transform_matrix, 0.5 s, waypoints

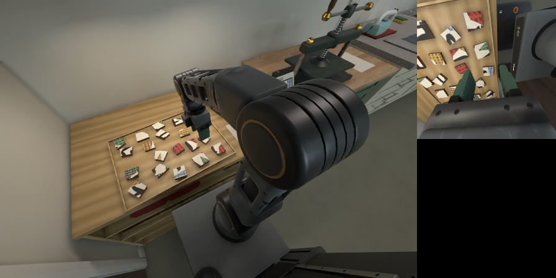R 344 -8 210, -15 -6 -99, -99 -8 15, 50. Base. Head -27 54. Camera 5 133 666, 52 -27 -81, -46 -89 0
matrix: 0.084 -0.986 -0.148 0.344 -0.995 -0.075 -0.062 -0.008 0.050 0.152 -0.987 0.210; gripper: 0.050
base: 0.000 0.000 0.000
head: -0.476 0.943

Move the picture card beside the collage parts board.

matrix: 0.117 -0.957 -0.266 0.394 -0.987 -0.083 -0.136 -0.183 0.108 0.278 -0.954 0.283
